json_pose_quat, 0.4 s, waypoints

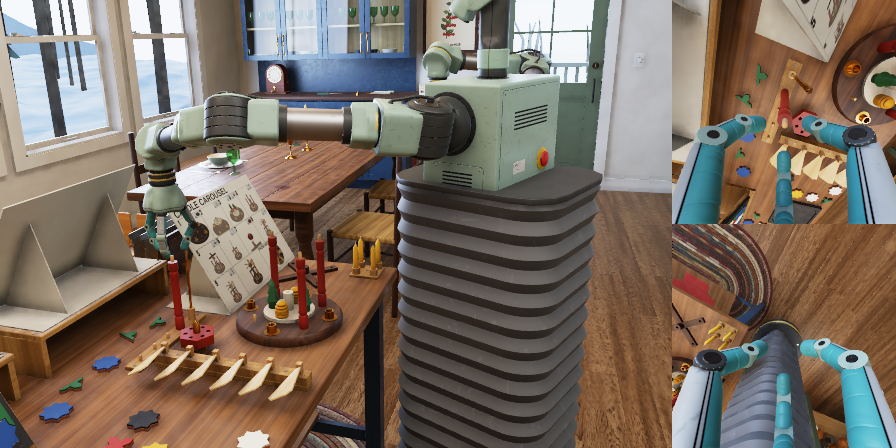R 389 -350 356, 0 0 -100, -90 -43 0, 44, tips 0 -30 146, 26 15 147, -26 15 147. L 556 484 217, 1 0 -100, -28 -96 0, 47, tips 0 32 147, 27 -16 146, -28 -16 146. Base. Camera -618 1187 672, 65 -70 -30, -74 -67 -3
{"right": {"position": [0.389, -0.350, 0.356], "rotation": [0.000, 0.845, -0.534, -0.001], "gripper": 0.044, "thumb": [0.000, -0.030, 0.146], "index": [0.026, 0.015, 0.147], "middle": [-0.026, 0.015, 0.147]}, "left": {"position": [0.556, 0.484, 0.217], "rotation": [0.001, -0.990, 0.143, -0.004], "gripper": 0.047, "thumb": [0.000, 0.032, 0.147], "index": [0.027, -0.016, 0.146], "middle": [-0.028, -0.016, 0.146]}, "base": [0.000, 0.000, 0.000]}

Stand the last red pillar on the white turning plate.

{"right": {"index": [0.026, 0.015, 0.146]}, "left": {"position": [0.556, 0.483, 0.217], "gripper": 0.048, "index": [0.028, -0.015, 0.146], "middle": [-0.027, -0.015, 0.146]}}
